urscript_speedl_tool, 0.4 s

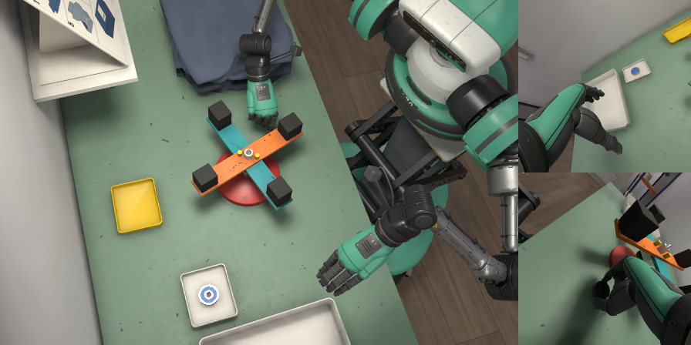R 82 1334 777, 0 100 0, 22 -1 -97, 20, tips 15 20 124, 15 66 125, 7 45 63, -10 43 56, -22 42 51. L 227 1119 328, 0 100 0, 84 0 54, 96, tips 15 12 123, 21 -106 124, 4 -106 125, -12 -107 122, -28 -104 102. Camera 1369, 4 91 42, 100 -5 0

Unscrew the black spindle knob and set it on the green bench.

speedl(in_tool([-0.001, 0.001, 0.038, 0.00, 0.00, 0.00]), a=5) # right
rq_move(197) # right
set_thumb([-0.002, -0.034, 0.005]) # right
set_index([-0.004, 0.032, 0.008]) # right
set_middle([0.000, 0.000, 0.000]) # right
set_ring([0.000, 0.000, 0.000]) # right
set_little([0.000, 0.000, 0.000]) # right
speedl(in_tool([0.000, 0.000, 0.000, 0.00, 0.00, 0.00]), a=5) # left
rq_move(0) # left
set_thumb([0.000, 0.000, 0.000]) # left
set_index([0.000, 0.000, 0.000]) # left
set_middle([0.000, 0.000, 0.000]) # left
set_ring([0.000, 0.000, 0.000]) # left
set_little([0.000, 0.000, 0.000]) # left
